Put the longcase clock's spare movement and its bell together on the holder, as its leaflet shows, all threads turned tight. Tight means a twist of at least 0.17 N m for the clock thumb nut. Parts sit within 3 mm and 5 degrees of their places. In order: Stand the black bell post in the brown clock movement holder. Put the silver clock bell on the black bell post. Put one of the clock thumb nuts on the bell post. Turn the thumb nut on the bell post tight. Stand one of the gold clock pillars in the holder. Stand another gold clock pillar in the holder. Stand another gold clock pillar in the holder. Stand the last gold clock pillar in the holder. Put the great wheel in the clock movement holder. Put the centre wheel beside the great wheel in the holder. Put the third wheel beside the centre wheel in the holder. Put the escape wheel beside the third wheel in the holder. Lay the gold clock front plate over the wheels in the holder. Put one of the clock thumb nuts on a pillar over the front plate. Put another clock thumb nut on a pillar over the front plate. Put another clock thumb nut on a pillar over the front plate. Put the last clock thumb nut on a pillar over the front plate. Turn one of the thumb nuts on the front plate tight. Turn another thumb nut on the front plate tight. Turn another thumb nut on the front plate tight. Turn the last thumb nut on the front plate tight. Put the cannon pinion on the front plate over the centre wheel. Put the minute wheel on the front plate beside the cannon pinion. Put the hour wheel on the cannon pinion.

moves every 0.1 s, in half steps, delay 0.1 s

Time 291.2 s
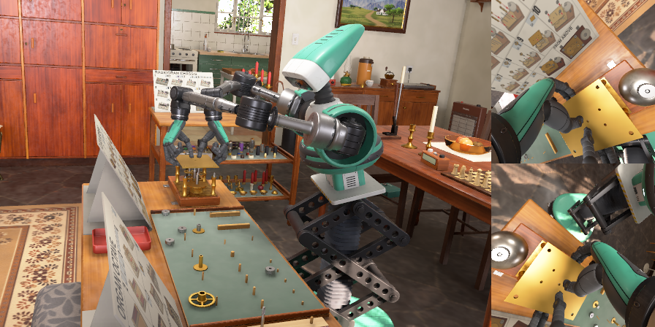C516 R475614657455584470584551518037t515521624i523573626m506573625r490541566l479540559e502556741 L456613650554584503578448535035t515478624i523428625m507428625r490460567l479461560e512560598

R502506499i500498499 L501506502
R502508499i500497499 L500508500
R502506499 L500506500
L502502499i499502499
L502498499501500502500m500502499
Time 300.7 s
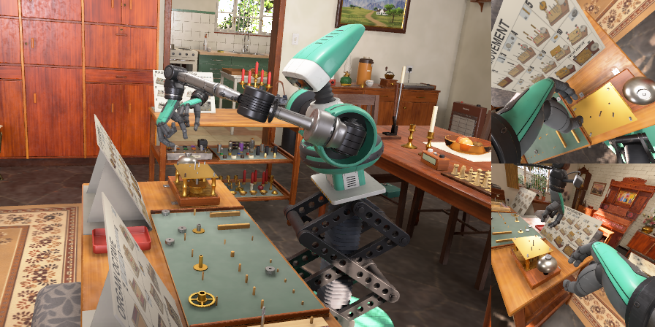C516 R454599720512586450437468429037t515521624i524573626m506573625r490541566l479540559e541583782 L450596648553584503579449535036t515478624i524427625m506428625r490460567l479461560e513554606

hold
L502502506504498499500
L505508515510498497500
L506514525520498496500
L510518537527496493500
L516522549537492490500e496518476
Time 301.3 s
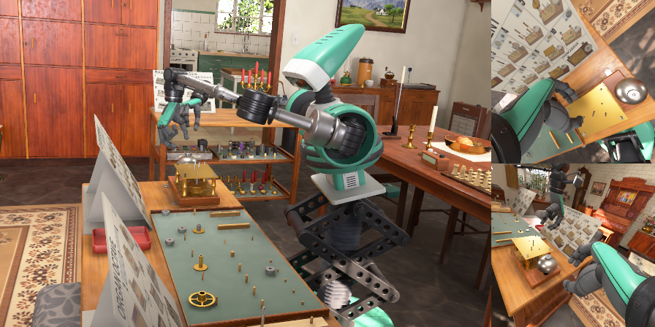C516 R454599720512586450437468429037t515521624i524573626m506573625r490541566l479540559e540583782 L451598652555583512577444531036t515478624i524427625m506428625r490460567l479461560e512556605

L520518561544488488500e497520472
L524510568553484483500e495528466
L529498575560480476500e498540461
L529484577568474469500e496546457
L529462575574470463500e501548451
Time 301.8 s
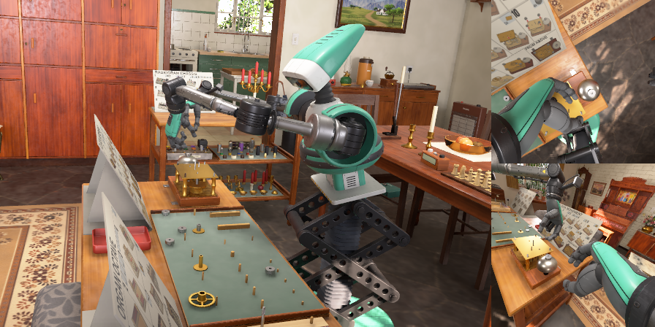C516 R454599719512586450437468429037t515521624i524573626m506573625r490541566l479540559e540583782 L458600671562559552564424511036t515478624i524427625m506428625r490460567l479461560e511563598

L526438565577464454500e505552446
L518414549579460445500e509558444
L504396524581456433500e514564441
L489382493583456424500e522566438
L472380461583456414500e527568436
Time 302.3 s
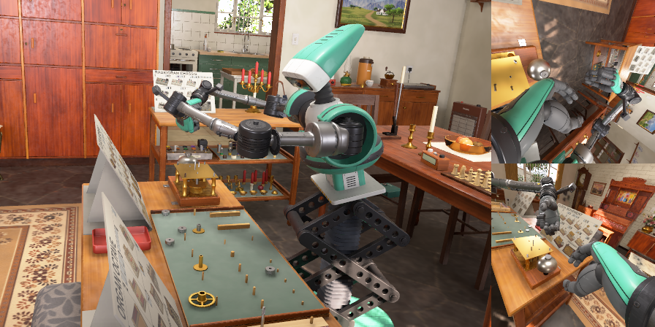C516 R454599720512586450437468429037t515521624i524573626m506573625r490541566l479540559e540583782 L461578686545481587527410467036t515478624i524427625m506428625r490460567l479461560e513576585

L457384428582460404500e536568436
R502500499 L445398396581466395500e542568436
L436420369580472390500e551566437
L435450353580478385500e557564437
L441482345580486383500e564558439
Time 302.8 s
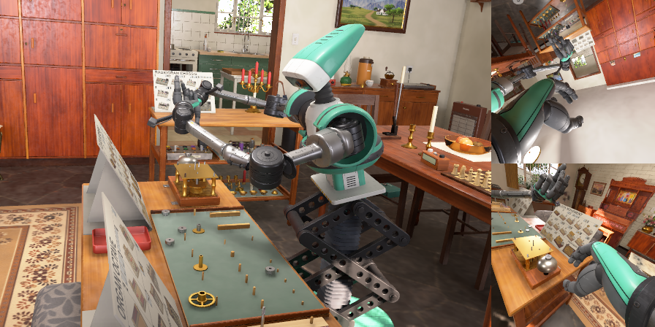C516 R454599719512586450437468429037t515521624i524573626m506573625r490541566l479540559e541583782 L445549661468420551480453414036t515478624i524427625m506428625r490460567l479461560e523592568

L450512348576492385500
L466526364570492393500
L485530391556488408500
L504524421533484428500
L515520438515482443500e538522481
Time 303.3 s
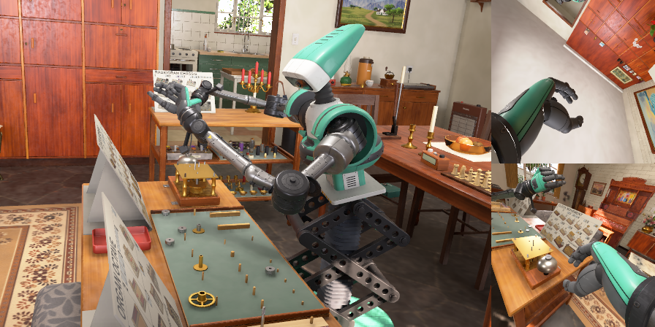C516 R454599719512586450437468429037t515521624i524573626m506573625r490541566l479540559e541583782 L434555626406467507483531406036t515478624i524427625m506428625r490460567l479461560e539604555

L520530439509484444500e535524486
L525552429512488435500e542518482
L534570411523488423500e551506470
L548584404533486415500e560496464
L562588408538482412500e562488463
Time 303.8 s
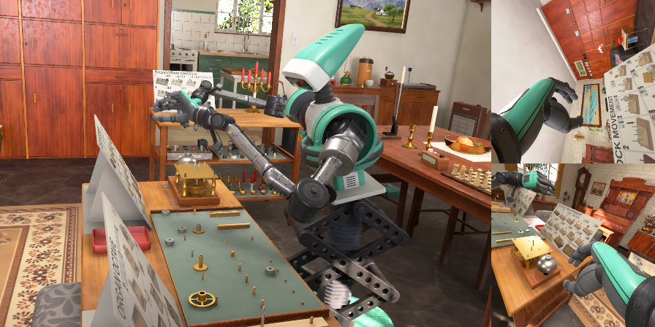C516 R454599719512586450437468429037t515521624i524573626m506573625r490541566l479540559e541583782 L441570606403525494517544412036t515478624i524427625m506428625r490460567l479461560e551607548

L574580419539478414500e560478464
L583570433535474419500e556474467
L589560443530474425500e549472471
L590546454526474431500e544470475
L589538462521472436500e539470479
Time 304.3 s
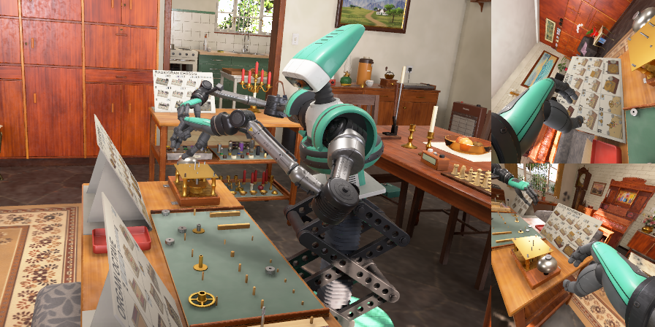C516 R454599719512586450437468429037t515521624i524573626m506573625r490541566l479540559e541583782 L466592587450587497568537437036t515478624i524427625m506428625r490460567l479461560e569601538

L585528470515474444500e532470483
L579520476510476453500e529472486
L570514481507478458500e522474489
L558510485505480465500
L547508489503484472500
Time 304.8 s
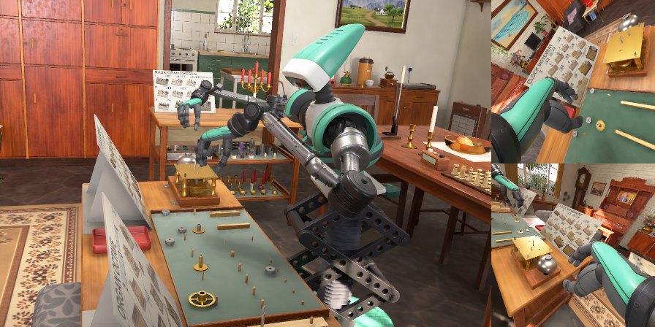C516 R454599719512586450437468429037t515521624i524573626m506573625r490541566l479540559e541583782 L485598582486599500588512455036t515478624i524427625m506428625r490460567l479461560e576596535

L535504491501488479500
L523502494499492485500
L511500496
L504500499499498498500
hold
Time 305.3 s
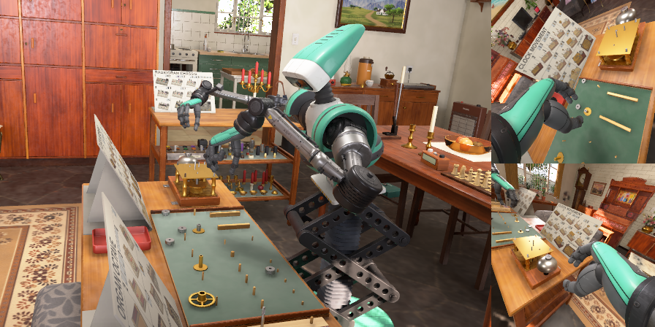C516 R454599719512586450437468429037t515521624i524573626m506573625r490541566l479540559e541583782 L493599581500600500593500462036t515478624i524427625m506428625r490460567l479461560e578592534

hold
R493522498 L485516494t500502500i500499500m500498500
R484548495 L469536489t500503500i500498500
R472574490501500497500 L453558484502500499500
R467586488 L441570481
R471584488 L436576479
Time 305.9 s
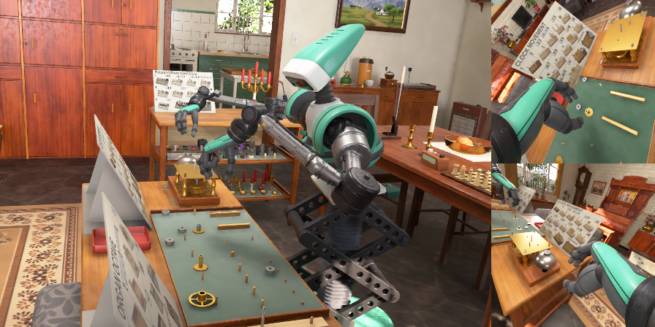C516 R451608719513586450437468429037t515521624i524573626m506573625r490541566l479540559e538586780 L487605579501600501593500462040t515481624i524426625m506426625r490460567l479461560e577594535

R476572491 L436576479
R484550495500502500500 L439578480500498500500
R490534495 L443576481
R493516498 L453570484
L465560488
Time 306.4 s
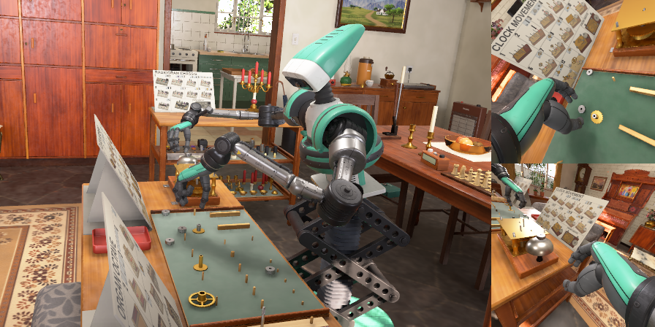C516 R446624717513586450436469429037t515521624i524573626m506573625r490541566l479540559e534594776 L471625573502600501593499463041t515481624i524425625m506426625r490460567l479461560e569604540

L481546494
L495532497
L500516500
hold
hold
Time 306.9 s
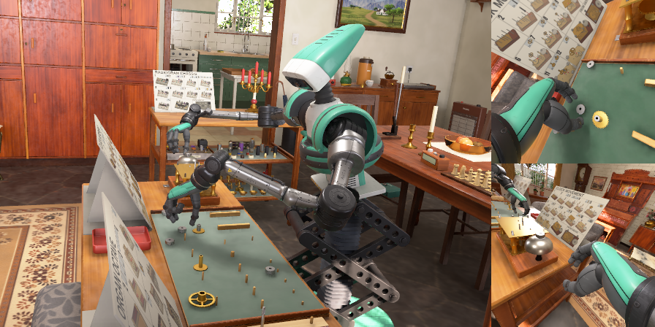C516 R445625716513586450436469429037t515521624i524573626m506573625r490541566l479540559e533594776 L467636572501600501593499463041t515481624i524425625m506426625r490460567l479461560e567608542

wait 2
L499510503
L497522505
L499526503
L500520500
L500516500
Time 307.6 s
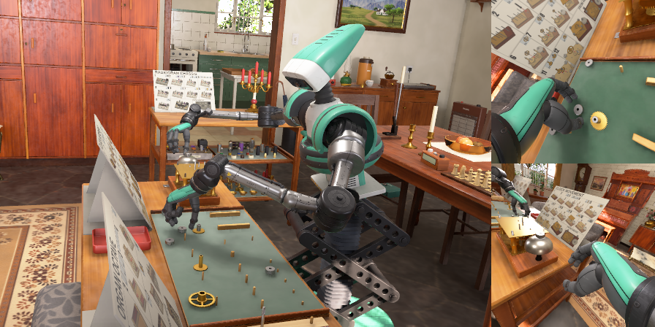C516 R445625716513586450436469429037t515521624i524573626m506573625r490541566l479540559e533594776 L466640572501600501593500463041t515481624i524425625m506426625r490460567l479461560e568610543

L500514500
hold
hold
hold
Lt500496500i500503500m500502500
Lt500494500i500505500m500505500
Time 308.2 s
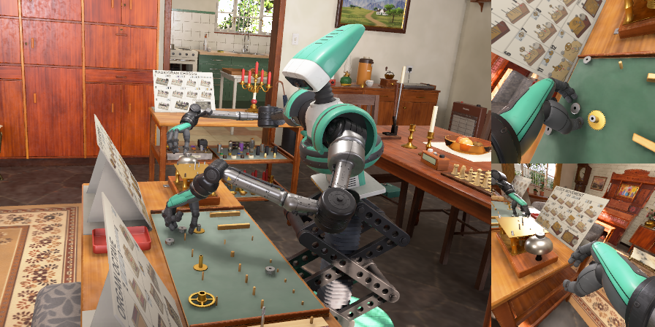C516 R445625716513586450436469429037t515521624i524573626m506573625r490541566l479540559e533594776 L466643572501600501593500463039t515480624i524426625m506426625r490460567l479461560e568610543

Li500505500
Lt500495500i500505500m500505500
Lt500496500i500505500m500505500
Lt500496500i500505500m500505500
Lt500496500i500505500m500505500
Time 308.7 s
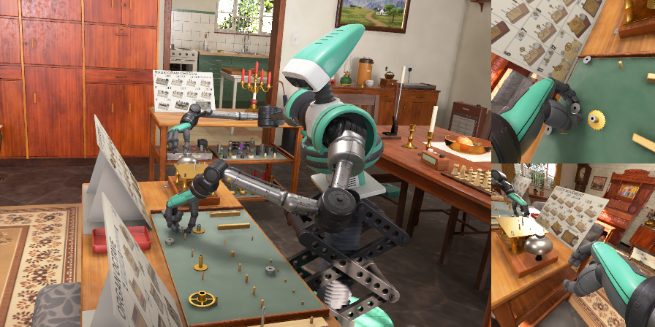C516 R445625716513586450436469429037t515521624i524573626m506573625r490541566l479540559e533594776 L466643572501600501593500463023t515473624i524434625m506434625r490460567l479461560e568610543

Lt500496500i500505500m500505500
Lt499500500i500501500m500501500
Lt500493498i499503499m500502499r500500499l500500499
Lt501486496i499505498m500505498r500500497l501500497
Lt502482494i499508497m499507496
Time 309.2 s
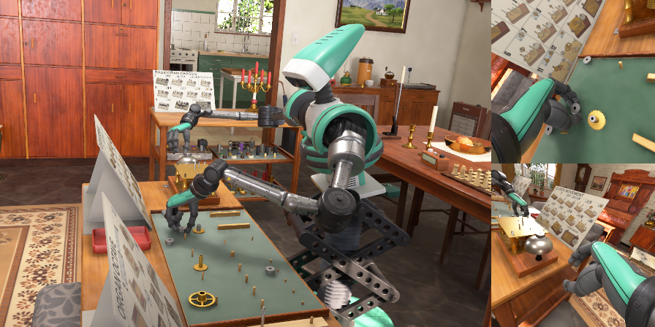C516 R445625716513586450436469429037t515521624i524573626m506573625r490541566l479540559e533594776 L466643572501600501593500463019t515471624i524437625m506436625r490460566l478461559e568610543

Lt502484495m499508497r500500497l501499497
L500490500t502484495i499509498m500509497r500500497l501500497
L501482502r500500497l500500498
L499470504r500500497l500500498
L499462509
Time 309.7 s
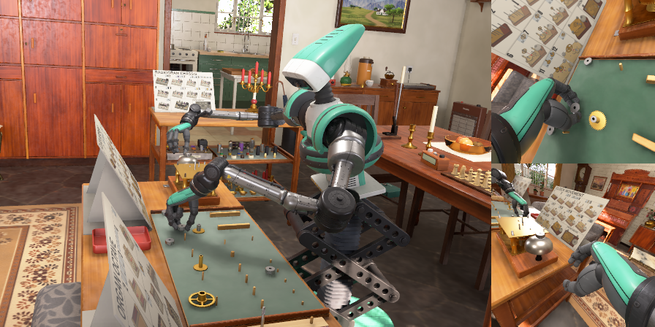C516 R445625716513586450436469429037t515521624i524573626m506573625r490541566l479540559e533594776 L466640572501600501593500463017t515469624i525438626m507437625r490460561l479461555e567610543

L497452522i498509497r500499497l500499498
L494450540500502500500
L490446564
L486446585500502500500r499499498l500499498
L482450600500504500500
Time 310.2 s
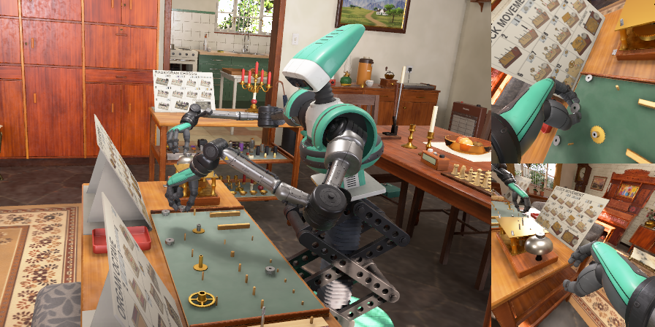C516 R445625716513586450436469429037t515521624i524573626m506573625r490541566l479540559e533594776 L464627585501600501593500462017t515470624i524438625m507437625r490459557l479459552e558609546

L480456606
L481460609500504500500r500499499l500499500
L482464611
L481468614501504502500
L481470614501504502500
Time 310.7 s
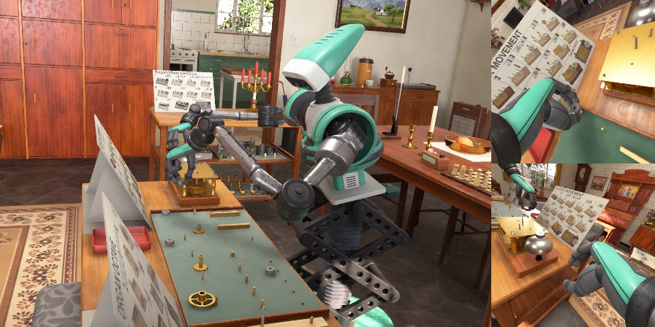C516 R445625716513586450436469429037t515521624i524573626m506573625r490541566l479540559e533594776 L459618610501600500591499460017t515470624i524438625m507437625r490458556l478458551e543610555

L481470614500504500500
L481472614500504500500
L481476614
L482478613501504502500
L482484613
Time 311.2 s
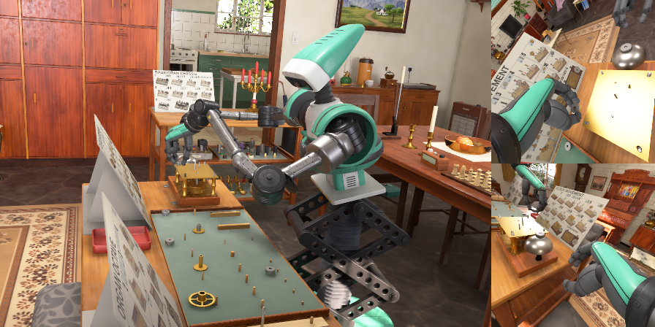C516 R445625716513586450436469429037t515521624i524573626m506573625r490541566l479540559e533594776 L453611640501600500590499457017t515469624i524438625m507437625r490458556l478458551e525607574

L484492611501504502500
L485504595t503484495r500499500
L488516573
L492526545
L496530520502502499500
